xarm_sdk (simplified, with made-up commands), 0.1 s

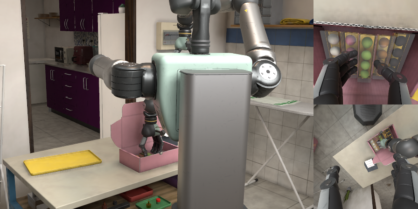R 538 -74 1303, 0 0 -100, 0 100 0, 126, tips 0 -75 145, 23 74 147, 0 74 147, -23 74 147. L 527 84 899, 0 0 -100, -48 88 0, 38, tips 0 29 145, 23 -28 147, 0 -27 147, -23 -27 147. Base. Camera -1096 357 1484, 96 -18 -21, -18 -98 1
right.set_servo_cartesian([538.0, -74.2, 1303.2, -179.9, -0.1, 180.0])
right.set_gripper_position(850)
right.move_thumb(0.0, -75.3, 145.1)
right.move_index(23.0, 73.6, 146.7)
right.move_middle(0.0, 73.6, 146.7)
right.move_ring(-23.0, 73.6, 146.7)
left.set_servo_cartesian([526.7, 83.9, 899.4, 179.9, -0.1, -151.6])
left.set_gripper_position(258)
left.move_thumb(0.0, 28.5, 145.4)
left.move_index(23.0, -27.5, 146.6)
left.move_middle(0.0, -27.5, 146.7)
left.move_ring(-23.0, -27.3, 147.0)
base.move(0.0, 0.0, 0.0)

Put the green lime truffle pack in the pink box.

right.set_servo_cartesian([538.0, -74.1, 1303.2, -179.9, -0.1, 180.0])
left.set_servo_cartesian([526.8, 83.9, 899.7, 179.9, -0.1, -151.6])
left.set_gripper_position(266)
left.move_thumb(0.0, 28.9, 145.1)
left.move_index(23.0, -28.3, 146.5)
left.move_middle(0.0, -28.3, 146.5)
left.move_ring(-23.0, -28.0, 146.8)
